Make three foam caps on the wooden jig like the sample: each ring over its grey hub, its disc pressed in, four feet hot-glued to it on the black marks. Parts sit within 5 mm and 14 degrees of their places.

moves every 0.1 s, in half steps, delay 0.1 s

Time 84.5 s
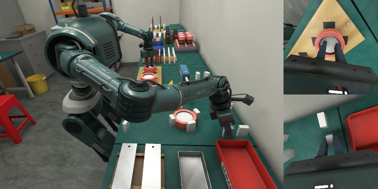C531 R572622366534594495485500401017e490556331 L502619532500600500591500541025e443547575

R502502501500500500496
hold
hold
hold
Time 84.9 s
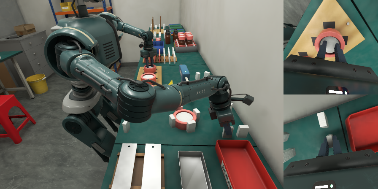C531 R572622366534594495485501401013e490556331 L502619532500600500591500541025e443547575

R502472501 L500484500
R499442504 L502454499
R482422512498508499500 L516422494e504506499
R462422523500516500500 L532410488
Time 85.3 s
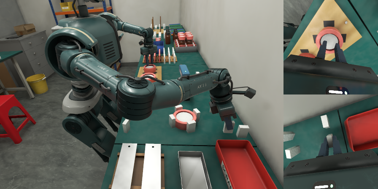C531 R570611367534594494482500402013e489551329 L503609531500600500591500541025e442547575

R438450543500526500500 L560420479
R416482555500536500500e499486498 L583434471
R406500561500542500500 L590442469
R404502562500542500500 L583446471
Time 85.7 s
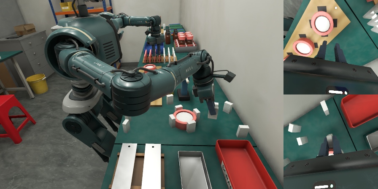C531 R553604378532594486458500409013e488548328 L520593526500600501591500541025e462540573

R405504565500540500500 L565456477498500499500
R405502565500540500500 L548468484
R402502566499540502500 L525484492
R402502566500542500500e542498551
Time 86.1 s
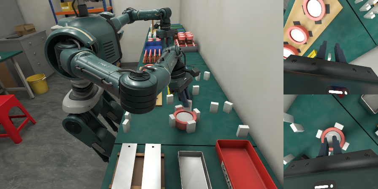C531 R531604392526594477433500426013e493551334 L530586522499600500591501541025e473535570

R402502568502542501500e548466559
R404502567502540501500e549450568
R407504563499540502500e548446580 Le498498501
R411512558499536502500e543452585
